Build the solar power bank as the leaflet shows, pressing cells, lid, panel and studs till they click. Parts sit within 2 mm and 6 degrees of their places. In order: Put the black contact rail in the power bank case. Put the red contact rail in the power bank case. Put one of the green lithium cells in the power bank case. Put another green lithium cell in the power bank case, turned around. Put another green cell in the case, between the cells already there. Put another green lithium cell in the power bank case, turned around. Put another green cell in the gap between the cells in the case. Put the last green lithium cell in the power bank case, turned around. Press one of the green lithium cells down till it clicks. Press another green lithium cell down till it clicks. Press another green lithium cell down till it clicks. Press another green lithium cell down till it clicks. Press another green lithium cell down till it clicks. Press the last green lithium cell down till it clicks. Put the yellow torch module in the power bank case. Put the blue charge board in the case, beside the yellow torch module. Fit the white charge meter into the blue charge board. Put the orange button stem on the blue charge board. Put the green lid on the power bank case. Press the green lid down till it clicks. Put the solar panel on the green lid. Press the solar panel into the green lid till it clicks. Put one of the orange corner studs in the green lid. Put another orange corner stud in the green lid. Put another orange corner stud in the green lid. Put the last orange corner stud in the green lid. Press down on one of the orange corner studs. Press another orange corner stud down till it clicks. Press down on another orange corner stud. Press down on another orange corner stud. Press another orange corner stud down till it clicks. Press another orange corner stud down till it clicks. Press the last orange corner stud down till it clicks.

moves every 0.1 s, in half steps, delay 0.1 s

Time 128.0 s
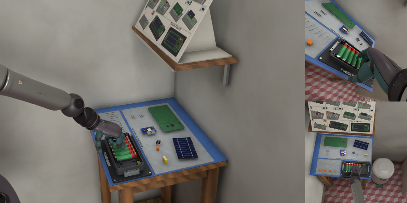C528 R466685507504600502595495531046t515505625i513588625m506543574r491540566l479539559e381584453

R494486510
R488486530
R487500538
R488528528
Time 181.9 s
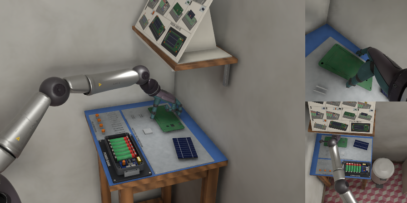C528 R518691576501600500595499531096t515487623i524606624m506606626r490540566l479539559e421631511

hold
hold
hold
Rt500505501i500495501m500495499
Rm500495499
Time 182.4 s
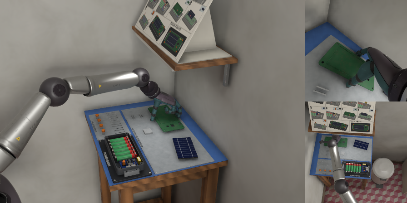C528 R518692576501600500595499531096t515487623i524606624m506606626r490540566l479539559e421631511

Rt500509501i500494501m500495500
Rt500505501i500494500m500494501
Rt500502501i500499501m500498501
Rt500507502i500498501m500497501r500500499
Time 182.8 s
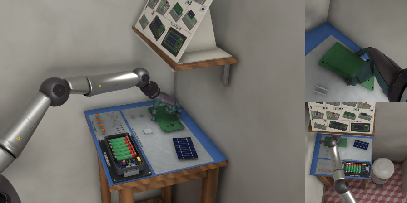C528 R518692576501600500595499531093t515493624i524600625m506601625r490540566l479539559e421631511

Rt501513502i500496501m500496500r500500497l500500498
Rt501516502i500493501m500494500
Rt500514502m500493500r500500497l501500497
R499496497i499492502r500500497
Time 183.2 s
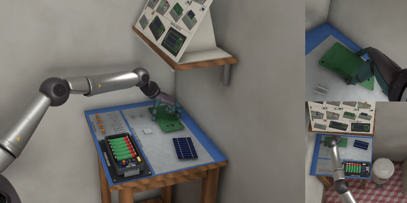C528 R518692576501600500595499531092t515494624i524601625m506601625r490540563l479539557e421631511

R499488497r500500497l501501498
R498466495r500500497l500500498
R493444486e491480496
R479432461i500493501r500501497l500500498
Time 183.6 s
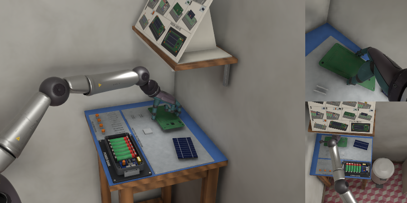C528 R517690576501600500595499531092t515494624i523600626m506601625r490540560l479540554e421631511

R460436434
R443452407
R433474390r500501498l500501498
R428490381
